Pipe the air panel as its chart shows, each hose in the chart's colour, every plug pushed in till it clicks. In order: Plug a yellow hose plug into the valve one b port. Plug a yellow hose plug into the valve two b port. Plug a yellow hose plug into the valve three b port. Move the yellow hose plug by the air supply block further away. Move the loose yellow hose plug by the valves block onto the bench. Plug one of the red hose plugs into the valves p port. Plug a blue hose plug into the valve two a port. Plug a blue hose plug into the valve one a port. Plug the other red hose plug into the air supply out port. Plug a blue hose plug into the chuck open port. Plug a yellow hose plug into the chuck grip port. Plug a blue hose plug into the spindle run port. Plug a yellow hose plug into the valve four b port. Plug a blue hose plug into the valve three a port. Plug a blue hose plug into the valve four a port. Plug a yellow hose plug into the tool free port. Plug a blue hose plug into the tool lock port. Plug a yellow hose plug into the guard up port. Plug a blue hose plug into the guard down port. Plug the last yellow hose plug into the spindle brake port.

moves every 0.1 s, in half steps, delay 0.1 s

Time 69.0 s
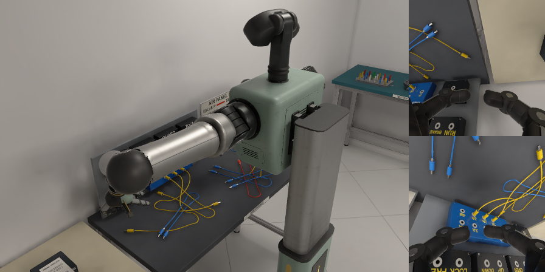C528 R505720631453588501490496401016t500482629i523603629m500516631r477603629e610656652 L421711508487589544408505462016t500518629i523399630m500484631r477402633e461610418

R401546448500524496500 L494446445507564505500r500496496
R401544450498524496500 L494446447508564503500e526476487
R399546448496522496500 L494446447508564503500r500494494e512482497
R403546450498522496500 L496448449508562501500e497486506
R404546446498524498500 L496446447506564501500e484490512
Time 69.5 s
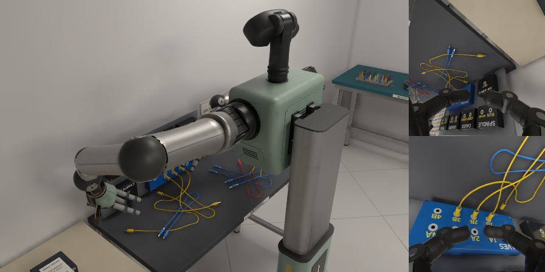C528 R480732619457590508471495404016t500482629i523603629m500516631r477603629e582669647 L419698495509585551401502515016t500518629i523399630m500484631r477402633e468602415

R410548443498524498500 L497452455506556499500r500496496
R414552440496522498500 L500462464506546499500
R420562444496520498500 L501472474504532498500
R427572455498518498500 L502480484502522498500
R444576477498512500500 L505490495
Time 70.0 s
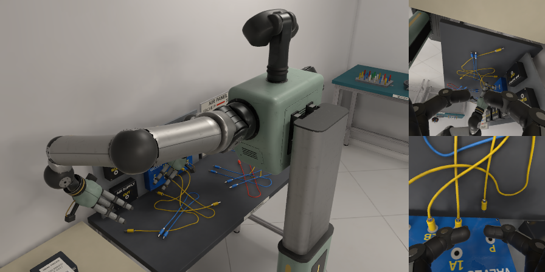C528 R456747603463592514452494413016t500482629i523603629m500516631r477603629e553676629 L418687485530582548416500554016t500518629i523399630m500484631r477401633e464600419

R464570500498506502500 Lr500496496
R483554510
R493534511500500502500
R499518508 Lr500496496
hold
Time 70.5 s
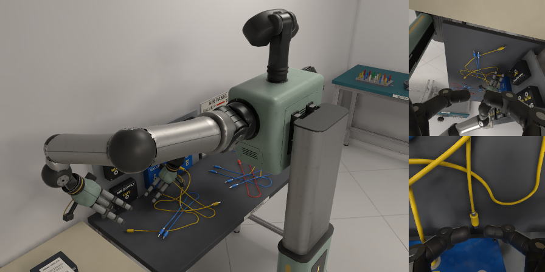C528 R448761602464592516448494415016t500482629i523603629m500516631r477603629e545678620 L419687485532582547417500556016t500518629i523399630m500484631r477402633e462600420

hold
Lr500496496
hold
hold
L506496501r500494494
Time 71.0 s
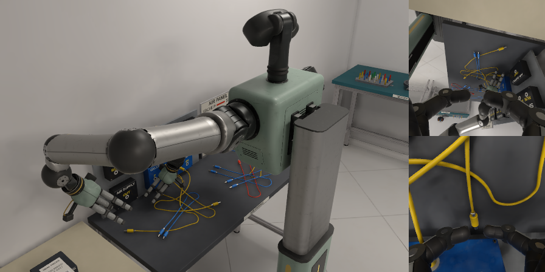C528 R447762602464592516447495415016t500482629i523603629m500516631r477603629e545678620 L418687484532582547417500556016t500518629i523399630m500484631r477402633e462600420

L506496503
Lr500496496
Lr500496496
hold
Lr500496496
R505510505
R507532505
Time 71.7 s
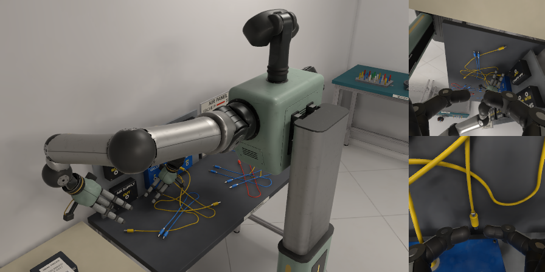C528 R447762603464592516447495415016t500482629i523603629m500516631r477603629e545678620 L419687485532582547417500556016t500518629i523399630m500484631r477402633e462600420

R509546507498496502500
R509544507 Lr500496496
R509536505
R509530505494498501500t500502499
Rt500503499
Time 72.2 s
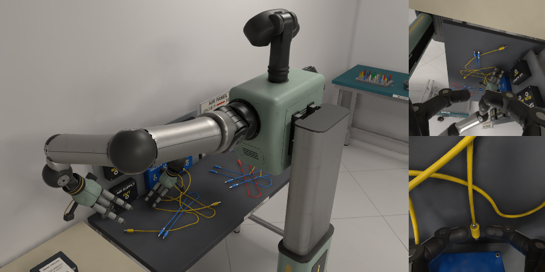C528 R447767603464592518449496414019t500480629i523603629m500516631r477603629e544679618 L419687484532582547417500556016t500518629i523399630m500484631r477402633e462600420

Rt500504499 Lr500496496
hold
Rt500505499
R511516505
R511514505t500506500 Lr500496496
